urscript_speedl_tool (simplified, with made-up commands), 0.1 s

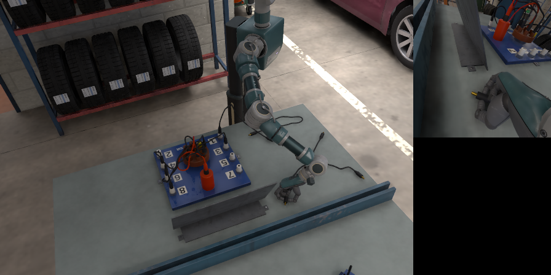R 230 1306 961, -12 94 -33, -94 0 33, 4, tips 18 35 106, 18 66 108, 6 43 72, -10 41 66, -21 39 60. Base. Camera 1283, -6 68 73, 100 9 0

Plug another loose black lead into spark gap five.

speedl(in_tool([0.000, 0.000, 0.000, 0.00, 0.00, 0.00]), a=5)
rq_move(255)
set_thumb([0.010, 0.069, -0.031])
set_index([0.010, -0.051, -0.031])
set_middle([0.000, -0.010, -0.030])
set_ring([0.000, 0.000, -0.010])
set_little([0.000, 0.000, 0.000])
set_base([0.000, 0.000, 0.00])
